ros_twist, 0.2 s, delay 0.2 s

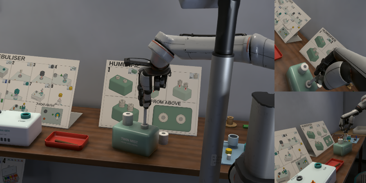R 393 314 197, 12 1 -99, 99 13 12, 0, tips 21 58 176, 34 74 178, 9 77 178, -14 61 79, -31 59 72. Camera -992 379 688, 95 -2 -31, -1 -100 5

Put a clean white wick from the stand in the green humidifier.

twist: {linear: {x: -0.005, y: -0.003, z: -0.097}, angular: {x: 0.00, y: 0.00, z: 0.00}}
gripper: {position: 0.000}
thumb: {thumb_x: 0.000, thumb_y: -0.014, thumb_z: 0.004}
index: {index_x: 0.001, index_y: 0.009, index_z: 0.003}
middle: {middle_x: 0.002, middle_y: 0.013, middle_z: 0.005}
ring: {ring_x: 0.001, ring_y: -0.004, ring_z: 0.006}
little: {little_x: 0.000, little_y: 0.000, little_z: 0.000}
